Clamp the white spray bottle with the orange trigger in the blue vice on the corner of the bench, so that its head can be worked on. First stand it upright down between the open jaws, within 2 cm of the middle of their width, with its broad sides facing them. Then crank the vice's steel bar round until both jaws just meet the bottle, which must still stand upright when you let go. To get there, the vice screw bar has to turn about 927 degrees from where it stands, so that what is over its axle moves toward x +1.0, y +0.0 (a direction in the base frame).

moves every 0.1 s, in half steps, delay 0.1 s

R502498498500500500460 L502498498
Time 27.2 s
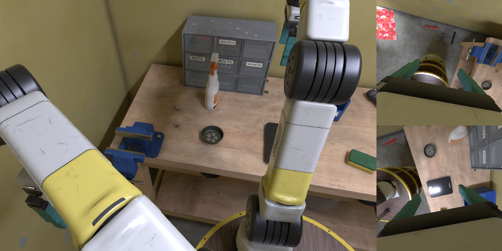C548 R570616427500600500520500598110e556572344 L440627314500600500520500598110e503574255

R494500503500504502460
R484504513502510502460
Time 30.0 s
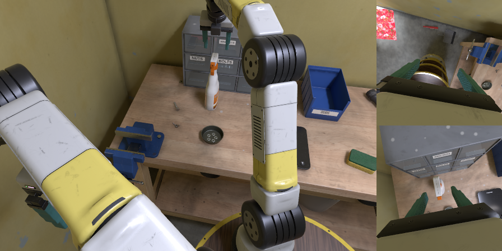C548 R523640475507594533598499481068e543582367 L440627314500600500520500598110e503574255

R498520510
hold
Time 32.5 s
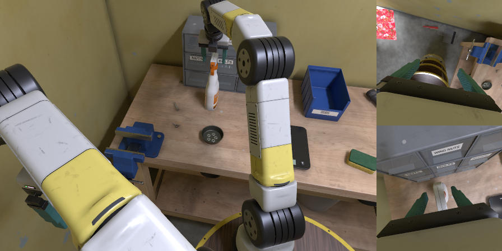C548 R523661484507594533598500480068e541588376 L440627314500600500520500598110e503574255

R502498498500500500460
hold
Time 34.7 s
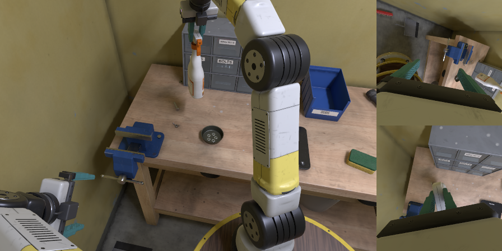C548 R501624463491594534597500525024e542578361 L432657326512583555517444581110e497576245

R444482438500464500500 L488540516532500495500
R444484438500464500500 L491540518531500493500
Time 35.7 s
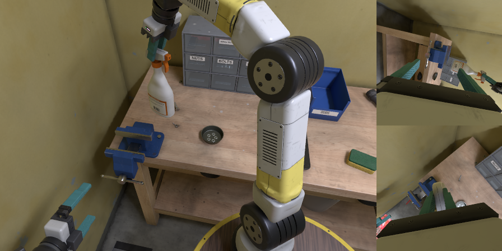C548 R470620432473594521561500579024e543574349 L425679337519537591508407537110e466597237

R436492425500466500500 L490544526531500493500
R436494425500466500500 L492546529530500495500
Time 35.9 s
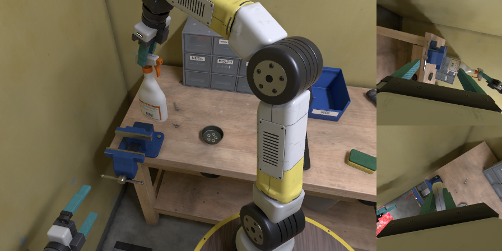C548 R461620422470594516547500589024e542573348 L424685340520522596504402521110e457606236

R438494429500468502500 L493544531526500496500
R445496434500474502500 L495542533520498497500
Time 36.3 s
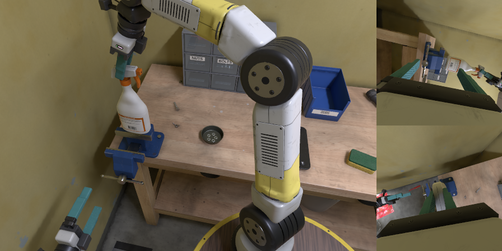C548 R447621407466594509525500597024e539574348 L422695348520502598501400502110e445626237

R475510467 L505520530
R487512480 L503512522
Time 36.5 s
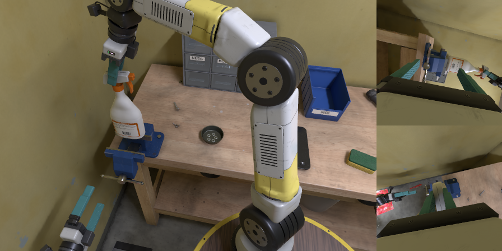C548 R443621403467594508521500598024e537574348 L422698351520500598500400500110e443631240

R499508492 L504506514
hold
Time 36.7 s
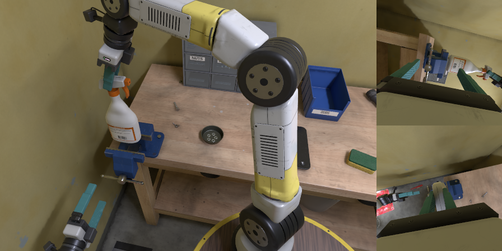C548 R440624400466594507520500598024e537574348 L422700355520499598500400499110e442633242

R504496497
hold
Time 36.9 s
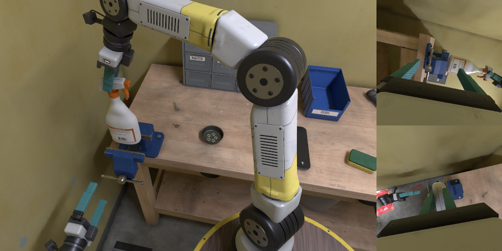C548 R440625400466594507520500598024e537574348 L422701356520500598500400499110e442633243

hold
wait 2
L503496495
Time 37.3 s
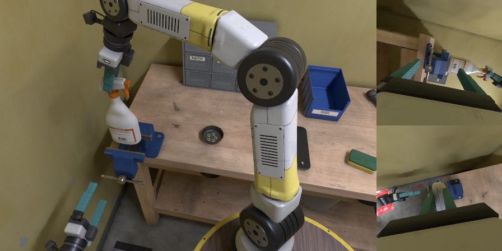C548 R440625400466594507520500598024e537574348 L422701355520500598500400500110e442633243

hold
hold
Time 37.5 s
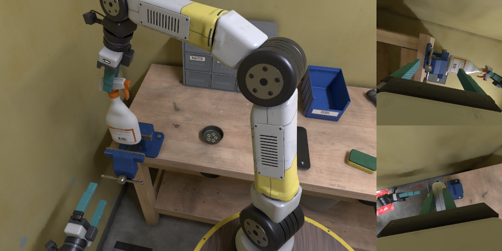C548 R440625400466594507520500598024e537574348 L423700355520500598500400500110e442633243

hold
R506506497 L503498508500500500460
R507520495500500498500 L504498516500500500460
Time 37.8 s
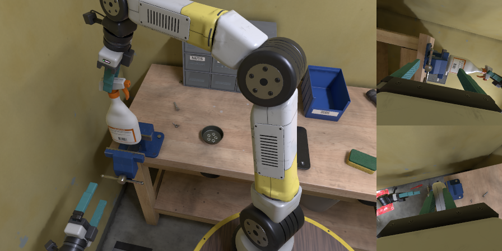C548 R440625400466594507520500598024e537574348 L423700355520500598500400500110e442633242

R508536497 L505498521500500500460
R504546497 L506498523
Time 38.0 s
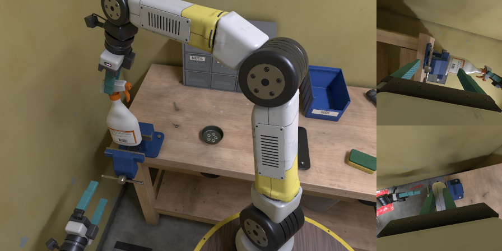C548 R440628400466594507520500598024e538574348 L423700357520500598500400500110e442633244

R504548497 L508498523500500500460
R505544495 L507498519500500500460
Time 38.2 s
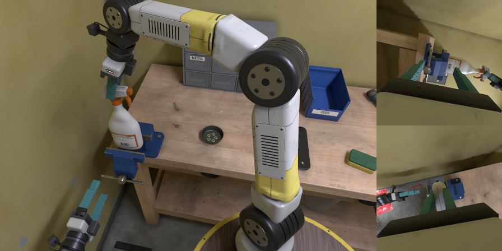C548 R440634400466594507520500598024e538574347 L423700360520500598500400500074e442634245

R503536495 L505498517500498500460
R504528497e496506515 L504498516500498500465
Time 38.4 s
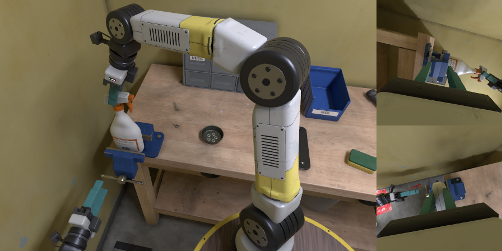C548 R440640400466594507520500598024e538574347 L424700362520500598500400500035e442634247

R504520497 L504498512
R504510497 L503496508
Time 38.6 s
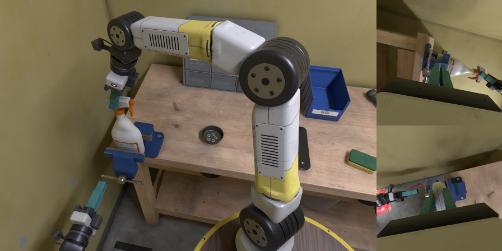C548 R440644400467594507520500598024e538574348 L424700364520500598500400500000e442634248

R503502495
L502498498
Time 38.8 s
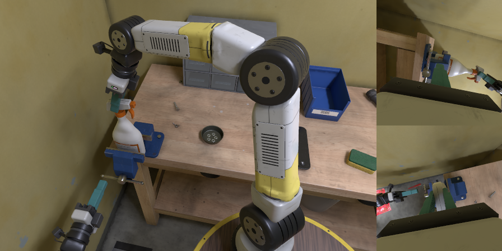C548 R440645400467594507520500598024e539574349 L424700366520500598500400500000e442634248

hold
hold
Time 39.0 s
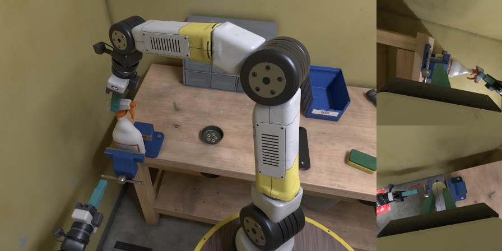C548 R440645400466594507520500598024e539574349 L424700366520500598500400500000e442634248

R504494497500500500500
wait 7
R504494497500500500540
R502498498500500500540
R502498498500500500540
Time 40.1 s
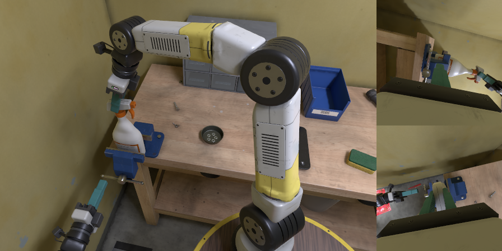C548 R441645400466594507520500598024e539574348 L424700366520500598500400500000e442634248

R502498498500500500540
R504500497500500500528
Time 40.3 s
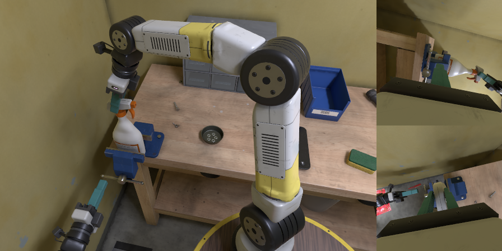C548 R440645400466594507520500598040e539574349 L424700365520500598500400500000e442634248

hold
hold
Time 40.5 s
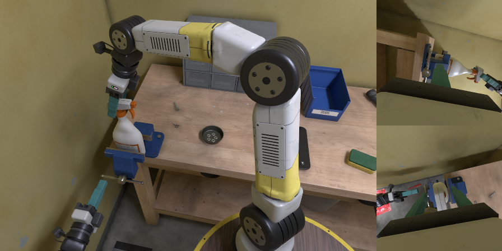C548 R440645400466594507520500598068e539574349 L424700365520500598500400500000e442634248

R506490497 L503498504
R509478495 L504498514
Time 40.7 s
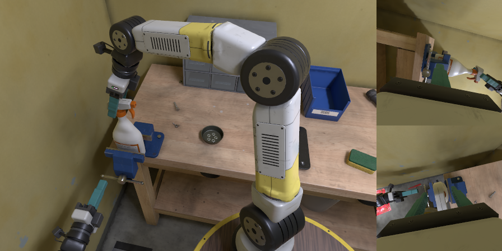C548 R441645400466594507520500598068e539574349 L424700365520500598500400500000e442634248

R515462494 L507498521
R521448493 L508500527
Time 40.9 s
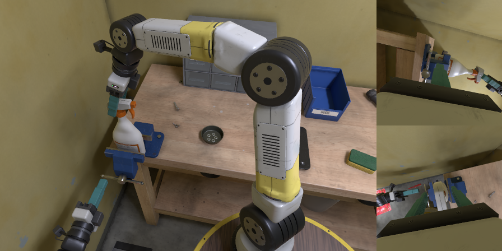C548 R441643400466594507520500598068e539574348 L425700367520500598500400500000e442635249

R523438494 L509500529500502500500
R525436494 L508498527
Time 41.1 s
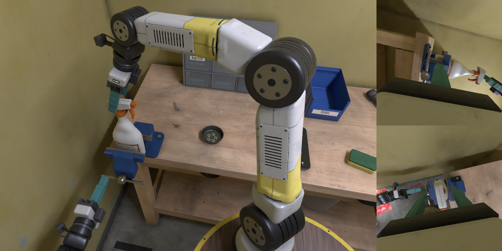C548 R443639399466594507520500598068e541573346 L425700369520500598500400500000e442636251

R523442494 L507498521
R519448493 L507498519
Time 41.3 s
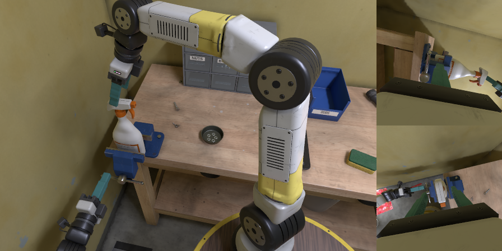C548 R446631399466594507521500598068e542572344 L426700373521500598500400500000e442636254

R515456494 L504498516
R514466496 L504498512
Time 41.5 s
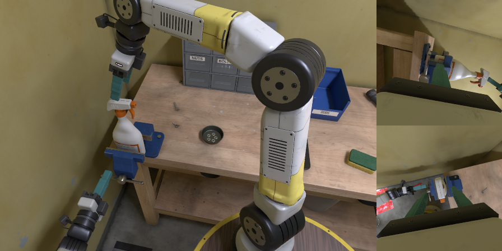C548 R448625398466594507521500598068e543572343 L427700376521500598500400500000e442637255

R510478497
R506490497 L502498500
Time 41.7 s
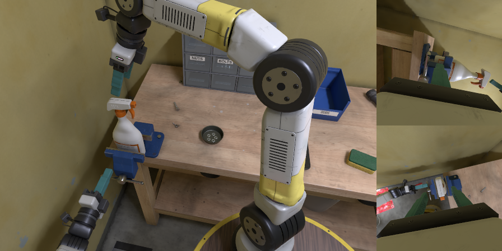C548 R449622398466594507520500598068e543572342 L427700377521500598500400500000e442637256

hold
hold
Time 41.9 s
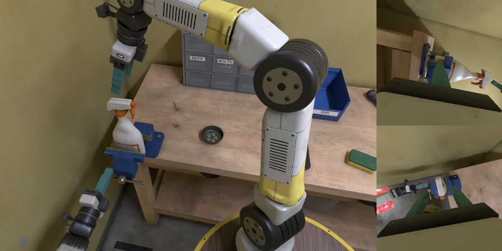C548 R449620398466594507520500598068e543572342 L427700378521500598500400500000e442637256

hold
L500502498
L492518501498500502500
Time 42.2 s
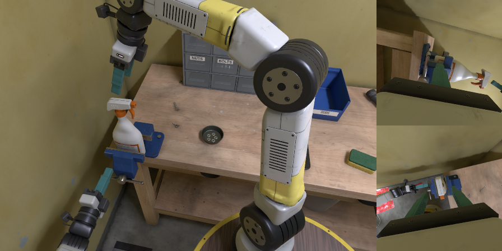C548 R450620398466594507520500598068e543572342 L427700378521500598500400500000e442637256

L486538502
L492560501
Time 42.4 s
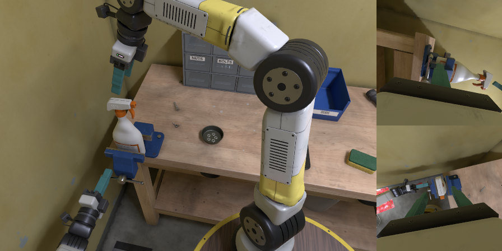C548 R450620398466594507520500598068e543572342 L426703378521501598501400501000e442639257

L506574499
L538588494498498500500
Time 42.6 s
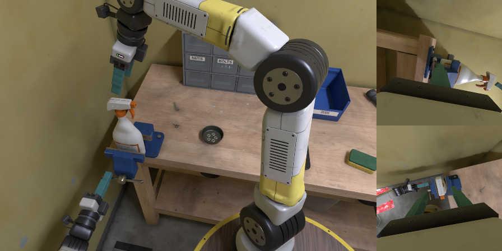C548 R450620398466594507520500598068e543572342 L425709378521500598500400500000e440644258

L565580488
L590546482e496512488
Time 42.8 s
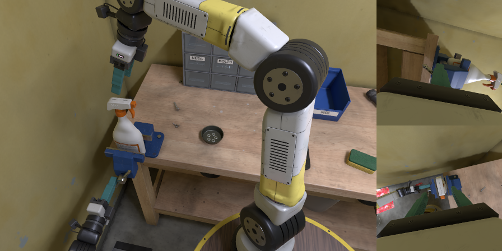C548 R450620398466594507520500598068e543572342 L428716378520499598500400499000e439650258

L601500483
L597458485
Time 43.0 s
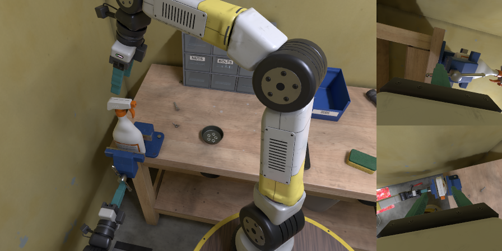C548 R449620398466594507520500598068e543572342 L438721376518500598500400500000e439652257

L581426488
R504498497 L532402495
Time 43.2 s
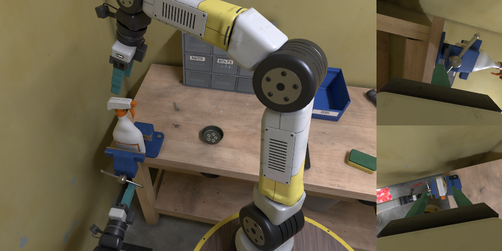C548 R449620398466594507520500598068e543572342 L445718374518501598500400501000e439647254

L491398505
L453408513
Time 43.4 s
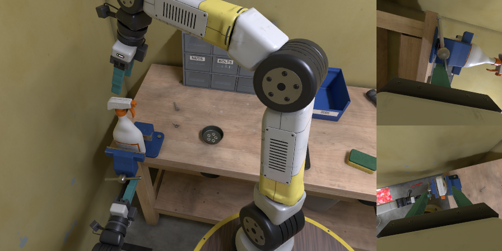C548 R450620398466594507521500598068e543572342 L448707374519503598500400503000e441639252

L424428518
R502498498 L408486518
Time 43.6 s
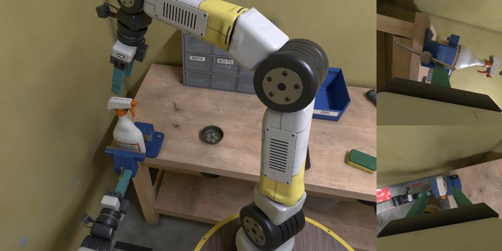C548 R450620398466594507520500598068e543572342 L442698376520502598500400502000e443632252

L403526517
R500500498 L423562512
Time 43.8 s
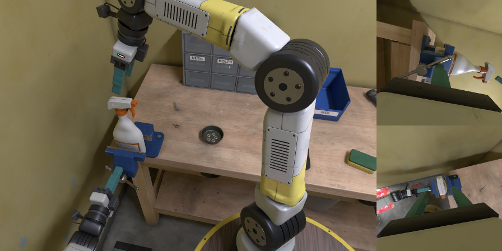C548 R450620398466594507521500598068e543572342 L433699378522501598500400501000e443634254

L460592506
L506598497
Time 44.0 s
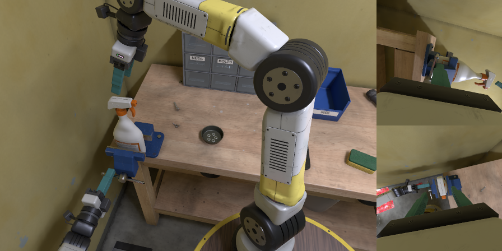C548 R449620398466594507520500598068e543572342 L427706380522500598500400500000e441641257

L543596489
L578564482e494528489
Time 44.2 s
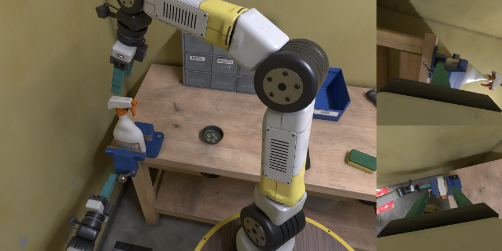C548 R450620398466594507520500598068e543572342 L428713380521499598500400499000e439650259

R504498497 L598522481e497496482
L601476483e503466477
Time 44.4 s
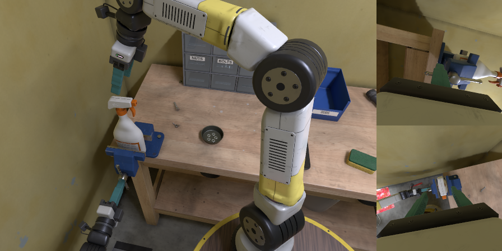C548 R449620398466594507520500598068e543572342 L436721378519499598500400499000e438653257

L591442484e509442478
L553412492
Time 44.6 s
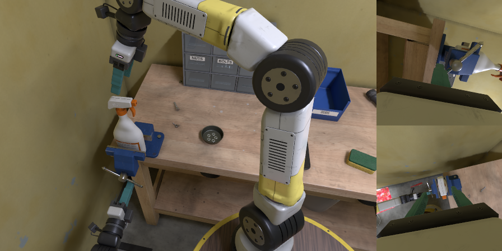C548 R449620398466594507520500598068e543572342 L443719376518500598500400500000e438650254

R502498498 L510398500
L469404509
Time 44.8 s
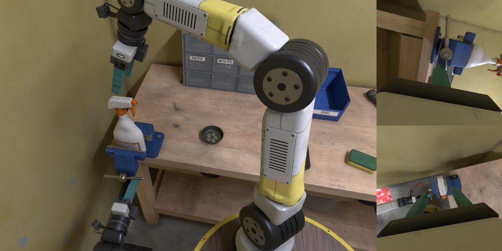C548 R450620398466594507521500598068e544571342 L449709375519502598500400502000e440642252

L438416516
L412466518
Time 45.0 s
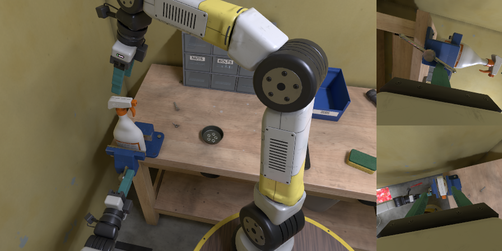C548 R450620398466594507520500598068e543572342 L444699377520502598500400502000e442634251

L402510519
R500500498 L415550515
